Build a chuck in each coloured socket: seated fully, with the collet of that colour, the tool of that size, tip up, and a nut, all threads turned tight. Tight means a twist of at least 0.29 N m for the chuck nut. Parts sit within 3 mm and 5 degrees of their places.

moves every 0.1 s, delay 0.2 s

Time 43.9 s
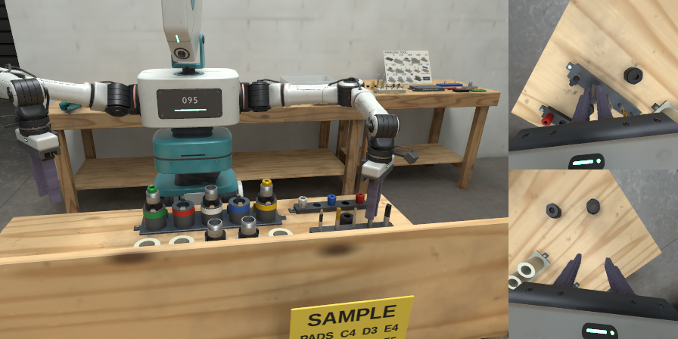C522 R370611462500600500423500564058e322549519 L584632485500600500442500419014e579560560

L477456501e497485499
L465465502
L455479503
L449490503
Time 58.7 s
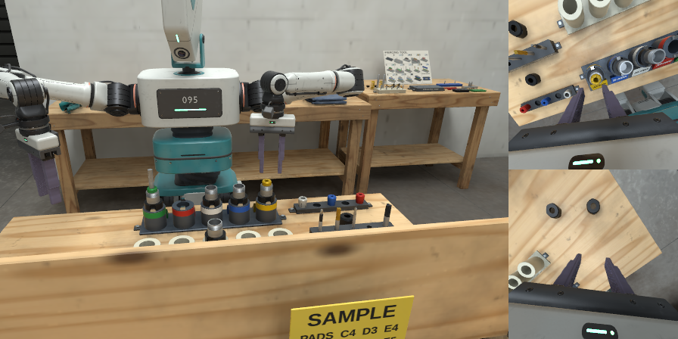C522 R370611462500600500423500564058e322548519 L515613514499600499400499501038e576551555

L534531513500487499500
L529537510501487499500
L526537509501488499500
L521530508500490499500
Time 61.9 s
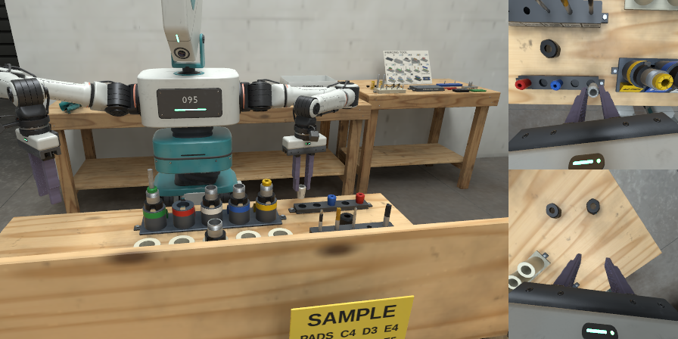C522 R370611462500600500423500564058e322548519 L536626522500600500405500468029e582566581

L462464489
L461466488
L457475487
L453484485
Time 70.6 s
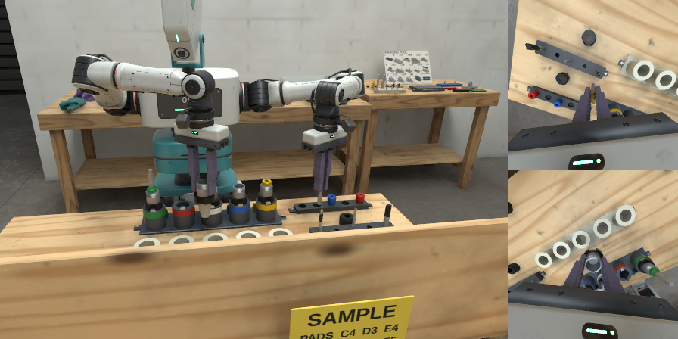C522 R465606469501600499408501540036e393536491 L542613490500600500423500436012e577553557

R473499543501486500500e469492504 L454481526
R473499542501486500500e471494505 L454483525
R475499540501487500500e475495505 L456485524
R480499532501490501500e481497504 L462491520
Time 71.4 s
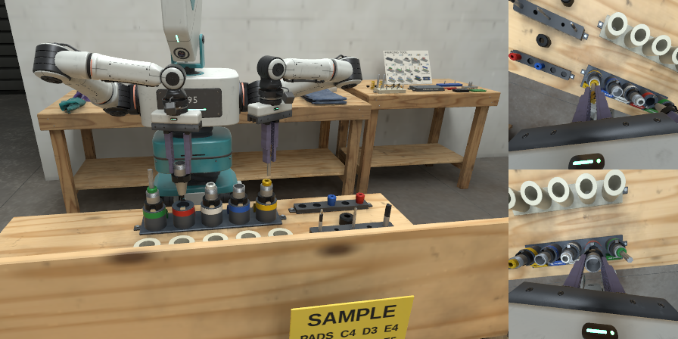C522 R447607498500600500400500508036e372531494 L510602508500600500423500436012e572543550

L500500500
R500499500 L500501500
R500506500 L500505499
R500514500 L500511498
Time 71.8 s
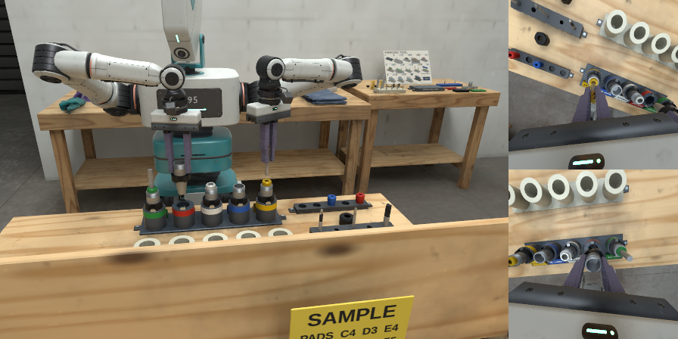C522 R447607498500600500400500507036e372531494 L510602509500600500423500436012e572543550

R500522501 L500513499
R500526500 L500514500
R500528500 L500519500
R500526501e506510495 L500524500
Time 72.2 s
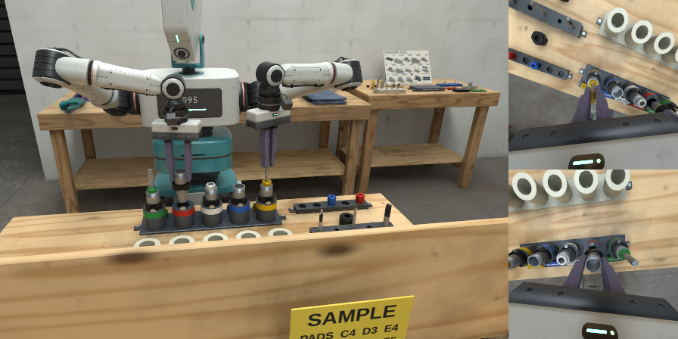C522 R447617498500600500400500508036e373535491 L510608508500600500423500436012e572545550

R500520501e506506497 L500521500
R500513501e504504498 L500515501
R500508500 L500507501
R500504500
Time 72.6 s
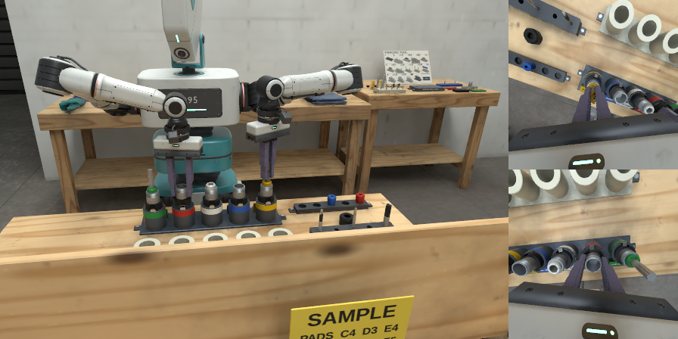C522 R447627498500600500400500508036e375539489 L510617508500600500423500436012e573549549

R500501500
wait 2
R500502500500500500521 L500501500500500500514
R500501500 L500500500
R500500500
hold
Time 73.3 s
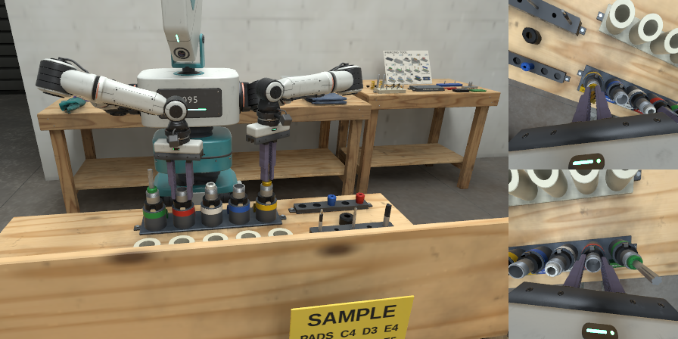C522 R447628498500600500400500508036e375540489 L510617508500600500423500436012e573549549

hold
R500499500 L500498500
R500494500 L500490500
R500487500 L500479500e497489502
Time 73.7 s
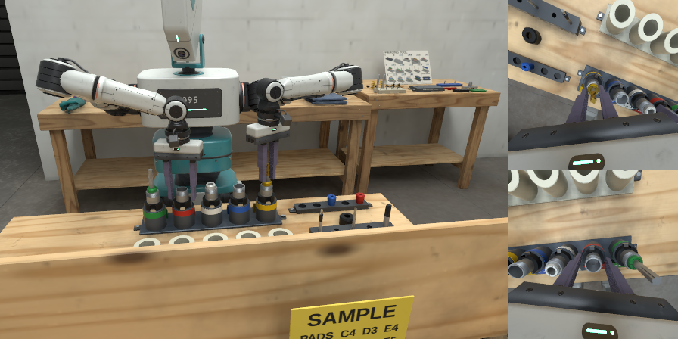C522 R447628498500600500400500508057e375540489 L510617508500600500423500436026e573549549

R499481500 L499469500e497485503
R499476500 L501463500e496486503
R497464498500499500500 L506459502500499500500e498488507
R492452494500499500507 L514460505500499500513e502492513
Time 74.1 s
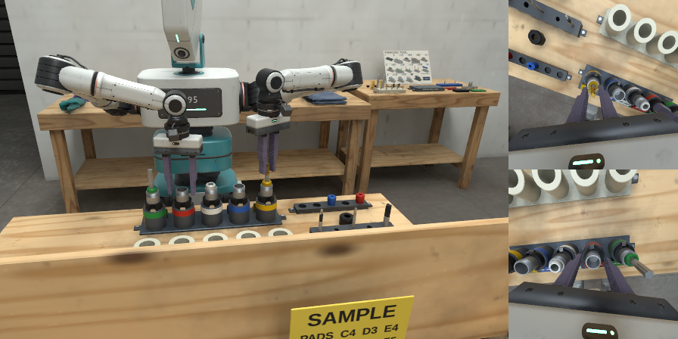C522 R447622498500600500400500508057e373536491 L510606508500600500423500436026e572544550

R483452488500499500500 L528477511e510505524
R474461482 L539498514501499500500
R464477475500499501500 L542517515
R457491470 L539529514500499499500
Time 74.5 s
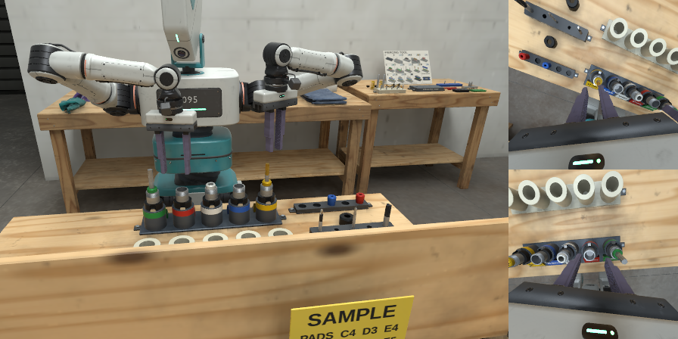C522 R441602494501600500400501506057e364531496 L519593511499600500424499435026e576546560

R455501468501499501500e464513510 L536533513500499499500
R455507468e467514510 L535534513
R457513469499499501500e470517509 L535534512500499499500
R458520471499499501500e473519509 L534534512500499499500
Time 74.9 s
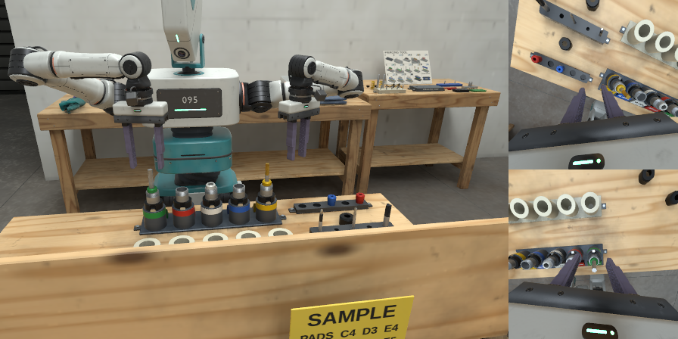C522 R423599481501600501400501505064e348536500 L536606517499600500425499434039e581561577

R459524472500499501500e476520509 L534534513
R460525471e479519508 L534534512500499499500
R460525471499499501500e482518508 L534534511
R460525471e484517508 L531533511500499499500
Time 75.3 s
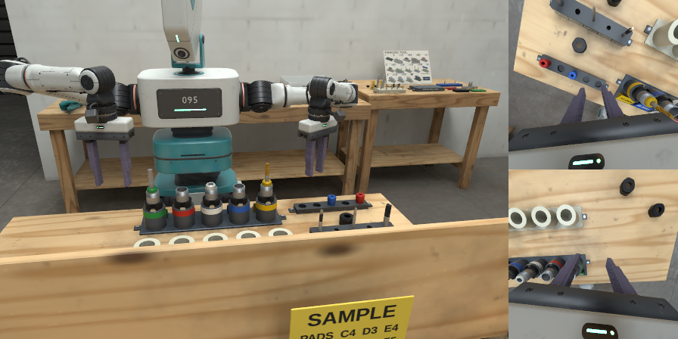C522 R404608468500600501400500503064e337545504 L551621523499600500425499433039e580572592

R460525472499499500500e487515507 L524527510
R460524472 L518520506500499499500
R459524472500499501500 L509511503
R460524471
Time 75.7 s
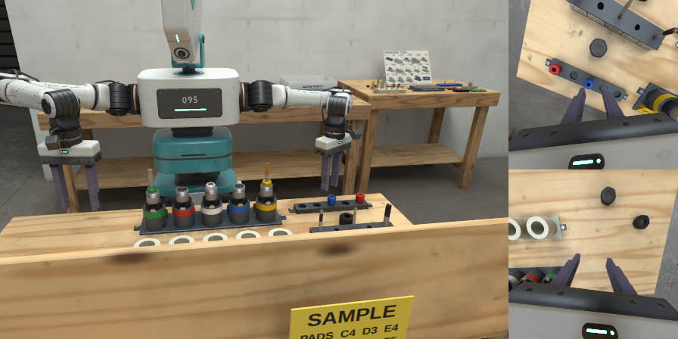C522 R386619456501600500400501502064e330552507 L564634528500600500426500432039e578576601

R460525471499499500500 L500500500500500500500
R459525471499499500500
R460524471
R463523473499499501500
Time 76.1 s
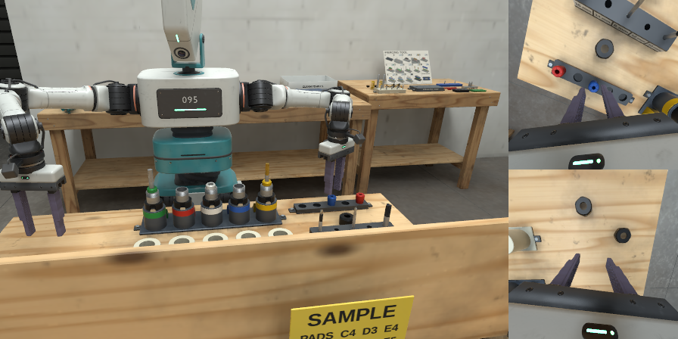C522 R368630443501600501400501500064e329558507 L565636528500600500427500432039e578576602

R469518478e507506492
R477513483e507503493
R489507490
hold
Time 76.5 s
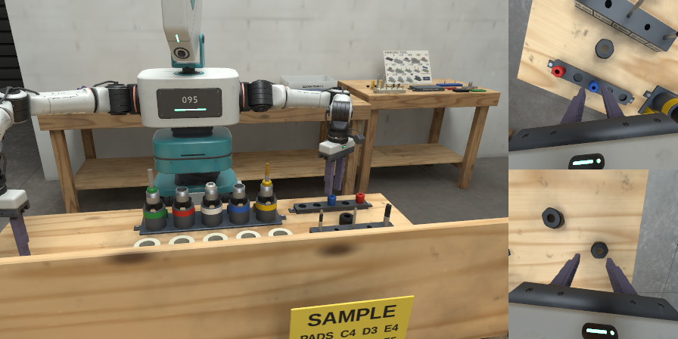C522 R352639432500600501400500499064e332562503 L565636528500600500427500432039e578576602

hold
hold
hold
hold
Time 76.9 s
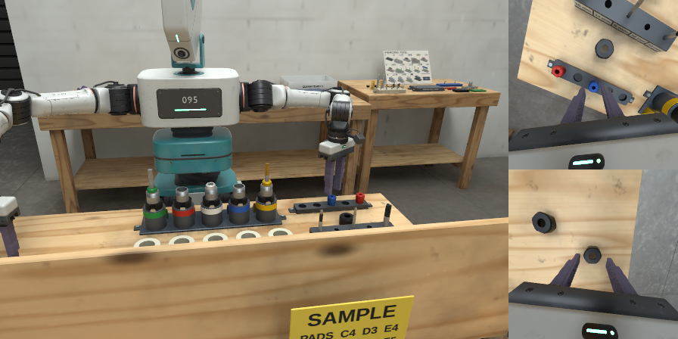C522 R351641431500600500400500499064e333562503 L565636528500600500427500432039e578576602

R501500499 L500507499
R502501498 L500514498
R502510498 L500514499
R501519499 L500511499
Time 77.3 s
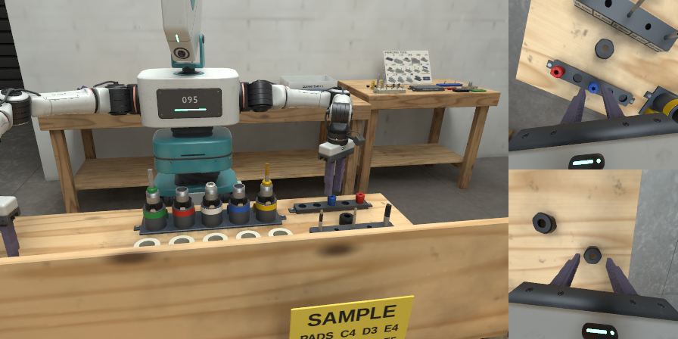C522 R351641430500600500400500499064e333562503 L565639528500600500427500432039e578576601

R499521500 L499508500
R499518500 L499504500500500500462
R500513500 L500501500
R500507500
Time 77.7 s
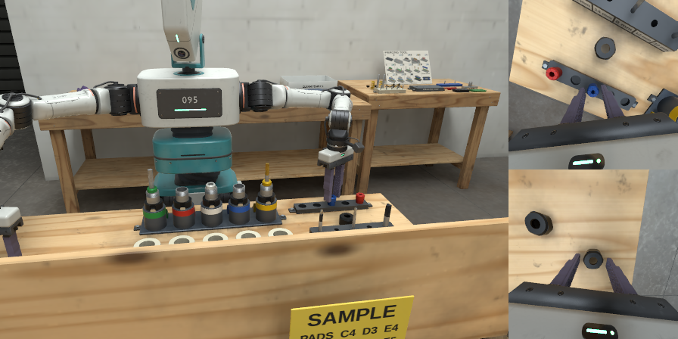C522 R351649430500600500400500499064e334565502 L565643527500600500427500432039e578576601

hold
hold
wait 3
R500500500500500500460
R500500500500500500460
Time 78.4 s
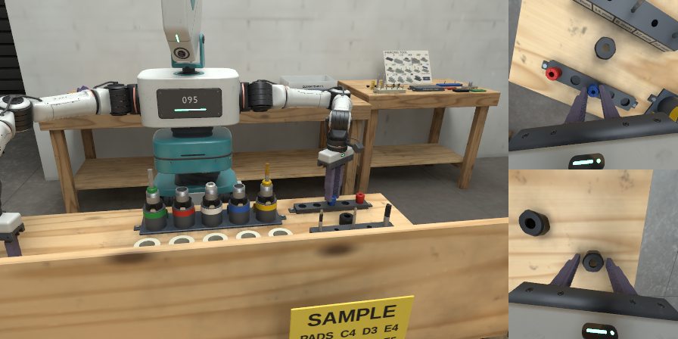C522 R351651430500600500400500499064e334566502 L565643527500600500427500432029e578576601

R500501500500500500460
R500501500500499500460
R500501500500500500490
R500501500500500500490
R500501500500500500490
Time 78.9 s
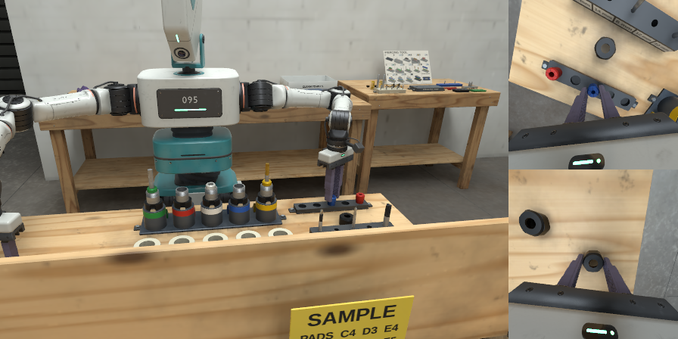C522 R351651430500600500400500499050e334566502 L565643527500600500427500432029e578576601

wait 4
R500497500 L500486500
R501491501500499500500 L498470499e501502498
R504477503500493500500 L489460497e503500489
R509466508500487500500 L478456494
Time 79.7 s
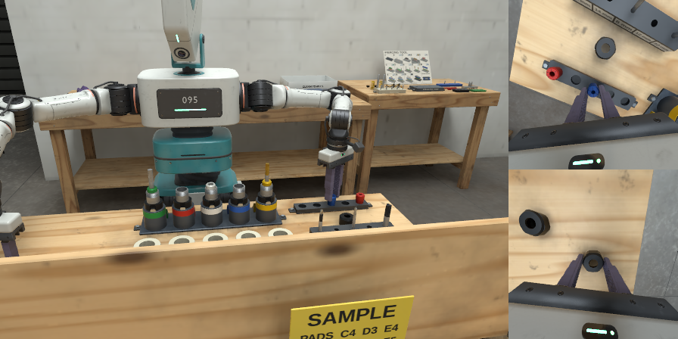C522 R351651430500600500400500499050e334566502 L565640527500600500427500432029e578576601

R521467518500485500500 L468459491
R532474528501484500500 L461465489
R537479532501483500500 L458468487
R538481533501483499500 L458468487
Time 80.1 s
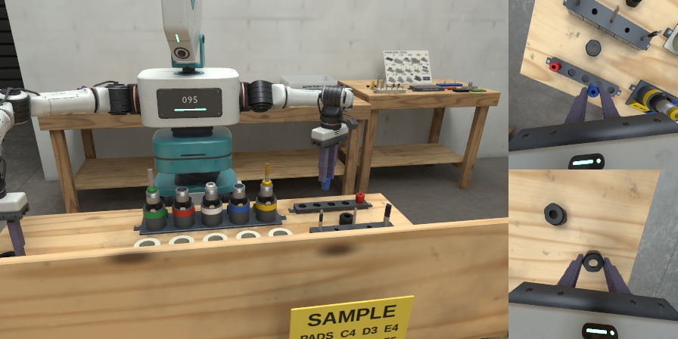C522 R358637436500600499402499480050e330560506 L554620524501600500427501432029e581570590

R539481534501483499500e496491506 L458468488
R539481534501483499500e499488504 L457468488
R539481533501484500500 L457467487
R537483532501484500500 L457468486e487464462
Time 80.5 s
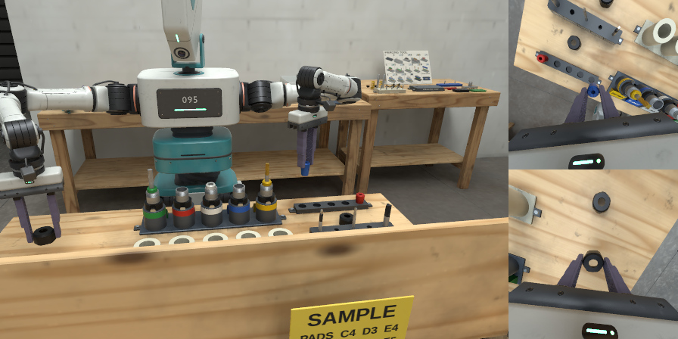C522 R375629451500600499411500455050e328556509 L535606519501600500427501432029e581557572

R531486526501487499500 L455473486e482463463
R522489519500491499500 L452481486e478466463
R512494510500495500500 L451494485e476473462
R504498503501498500500 L452508485e475481462
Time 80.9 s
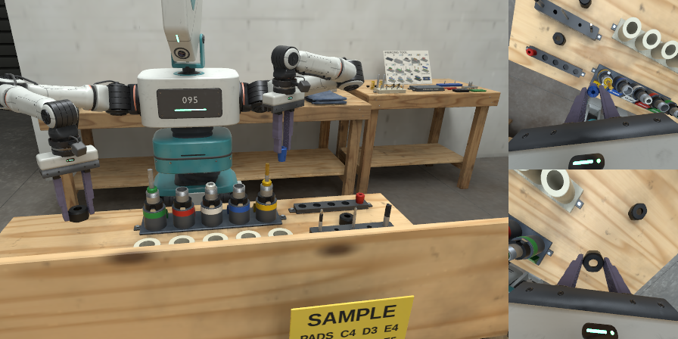C522 R389622463500600500423500437050e329553509 L516594513501600501427501432029e572541554

L458525487e477491465
L465535489e481500469
L474533492e485504475
L481525494e489504482
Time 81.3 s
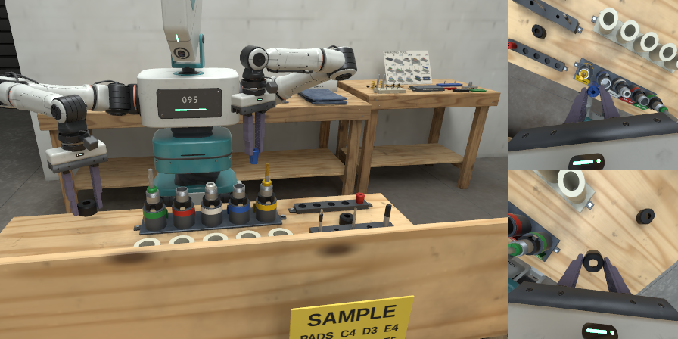C522 R391621465500600500425500434050e330552508 L496600507501600501427501432029e562536538

L490514496
hold
hold
hold
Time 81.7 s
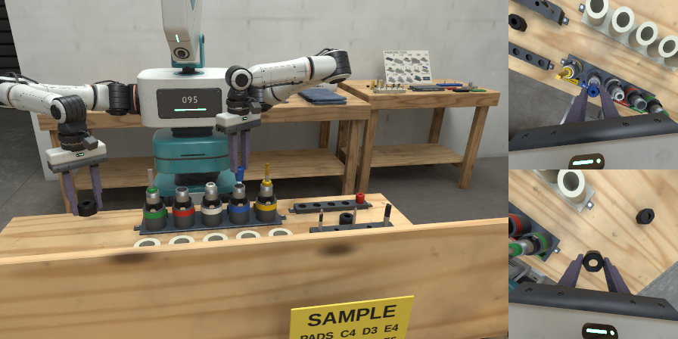C522 R391621465500600500425500434050e330552508 L489609505500600500427500432029e558537533

L500506500
L500514499
L500521499
L500524500
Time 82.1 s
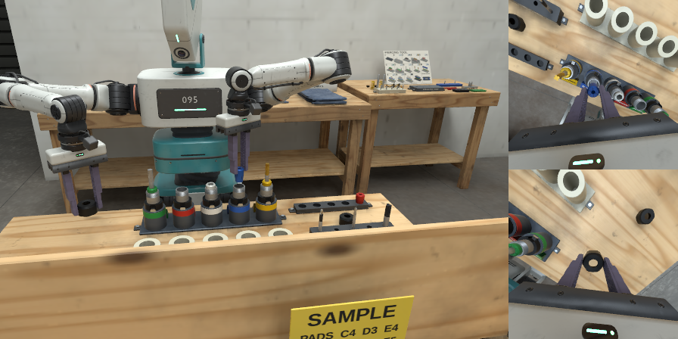C522 R391621465500600500425500434050e330552508 L489611505500600500427500432029e559538532

L500519500
L500512500
L500506501
hold
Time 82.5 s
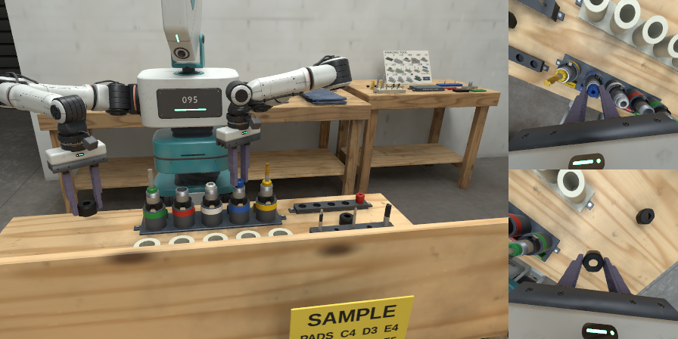C522 R391621465500600500425500434050e330552508 L489619505500600500427500432029e559541530

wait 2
L500500500500500500510
L500498500
L500486500
L502472500500499500500e501486509
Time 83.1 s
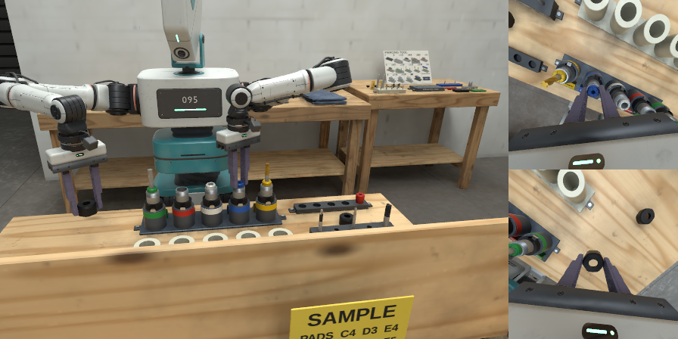C522 R391621465500600500425500434050e330552508 L489620505500600500427500432029e559542530

L510463503500497500500e507485518
L520460506500496500500e513490525
L532468509500496500500e520499531
L542479511500496500500e526508537
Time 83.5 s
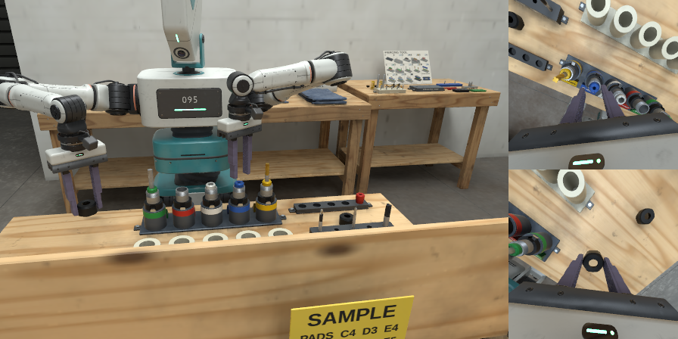C522 R391621465500600500425500434050e330552508 L492608506500600500429500430039e562537538

L548490513501496500500e527517540
L550498514501497499500e525522540
L549505514501497499500e522526540
L549510513500496499500e519529541
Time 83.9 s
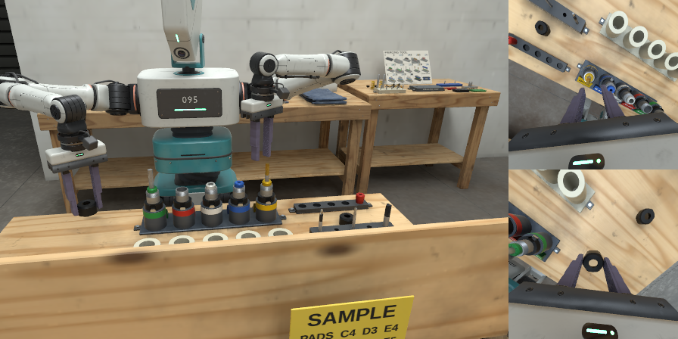C522 R391621465500600500425500434050e330553508 L511599511499600500433499426039e574544555

L548516512500496499500
L546522512501496499500
L545525512501496499500
L545525512500496499500
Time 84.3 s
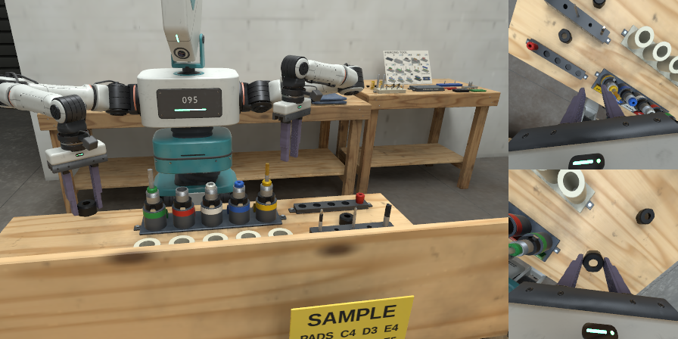C522 R391621465500600500425500434050e330552508 L532605516499600500437499422039e581558573

L545524512500497499500
L545524512500497498500
L545525512500496498500
L545525512500496499500e493520526
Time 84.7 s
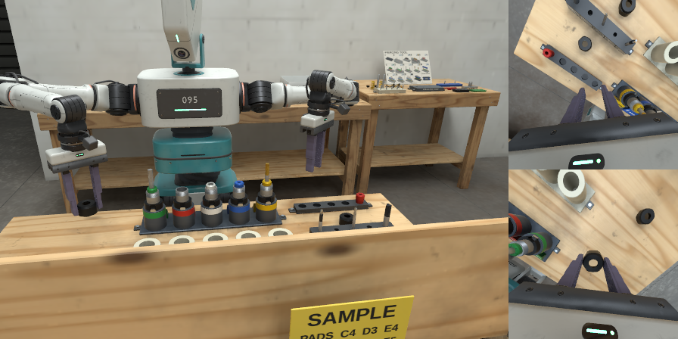C522 R391621465500600500425500434050e330552508 L551615522499600500442499419039e581570590

L544524512500496499500
L544523511500496499500
L544523512500496499500
L542522511500497499500
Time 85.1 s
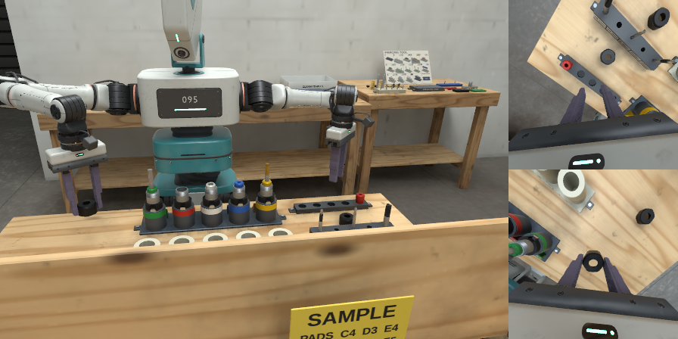C522 R391621465500600500425500434050e330552508 L571626527499600500447499415039e578577601

L534519509500497499500e496507509
L525514506
L514506503500499499500
hold
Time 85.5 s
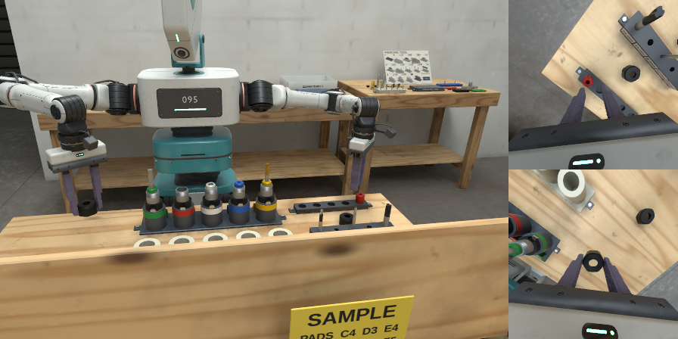C522 R391621465500600500425500434050e330552508 L587635532499600500451499413039e576580605

hold
hold
L500507499
L500514498
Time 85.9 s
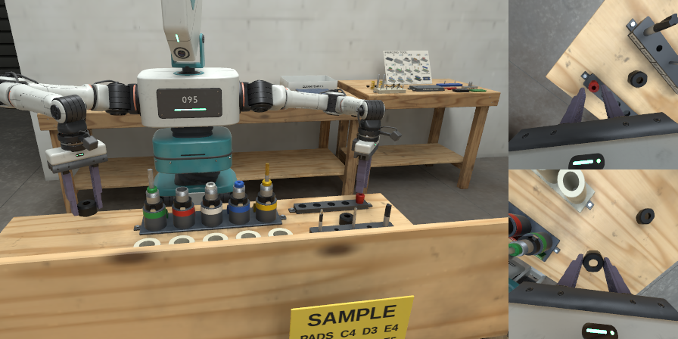C522 R391621465500600500425500434050e330552508 L590636532500600500451500413039e576580605

L500515499
L500512500
L500507500
L500504500
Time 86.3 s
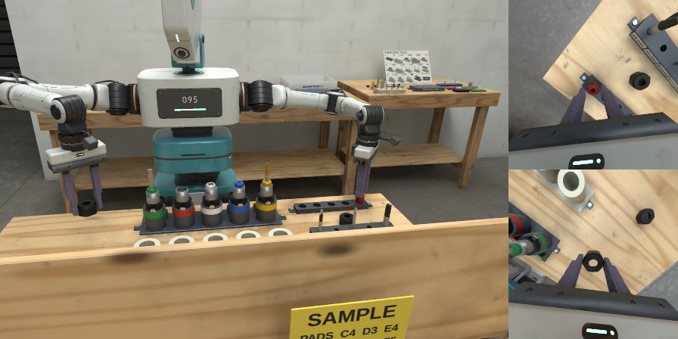C522 R391621465500600500425500434050e330552508 L590641532500600500451500413039e576579605

hold
L500501500
L500500500500500500461
L500500500
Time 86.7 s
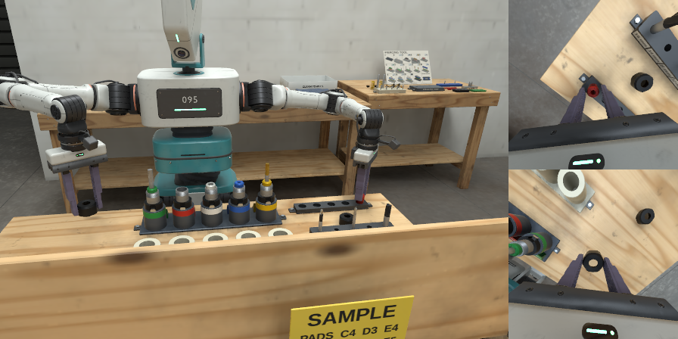C522 R391621465500600500425500434050e330552508 L590643531500600500451500413039e576579605

hold
hold
hold
hold
hold
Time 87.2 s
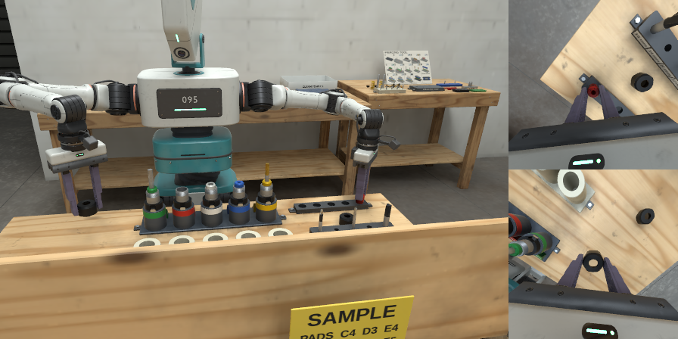C522 R391621465500600500425500434050e330552508 L590643531500600500451500413029e576579605

hold
L500486500
L498471499e501502497
L487461497
L475459494
L464465492
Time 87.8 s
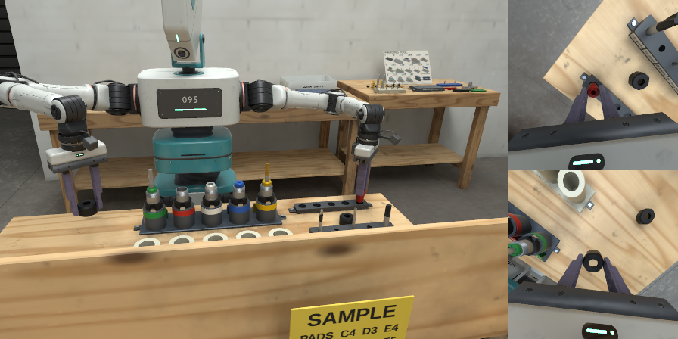C522 R391621465500600500425500434050e330552508 L589635531500600500451500413029e577580604

L456472490
L453476489
L452476488
L452476489
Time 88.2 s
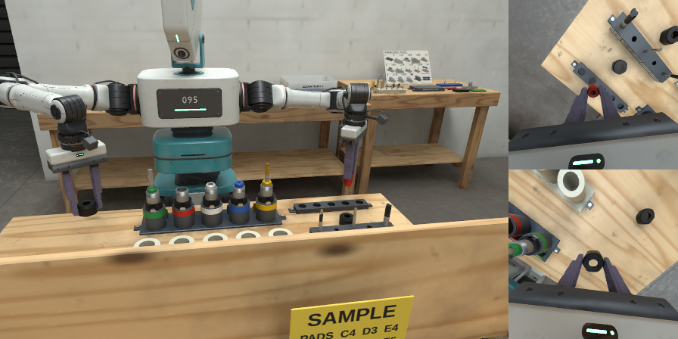C522 R391621465500600500425500434050e330552508 L572620527501600500451500413029e579575597

L452476489
L452475488
L452475488
L452476488e498468464
